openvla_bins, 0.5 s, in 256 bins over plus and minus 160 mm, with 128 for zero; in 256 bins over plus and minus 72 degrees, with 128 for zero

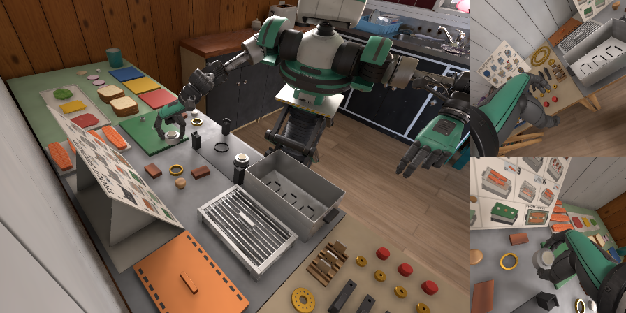R -220 -75 866, -7 76 64, -100 -7 -2, 44, tips 15 16 124, 24 75 125, 6 75 125, -10 41 57, -21 41 52. L 454 22 644, -7 76 65, 72 -41 55, 64, tips 15 -7 125, 24 -86 126, 6 -86 125, -10 -40 66, -22 -39 59. Base. Camera 638, 7 -76 -65

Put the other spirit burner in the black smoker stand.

206 112 163 128 128 128 78 129 128 127 128 128 128 128 128 128 128 130 126 128 129 127 128 128 128 128 128 128 172 128 128 128 128 128 128 128 128 128 128 128 128 128 128 128 128 128 128
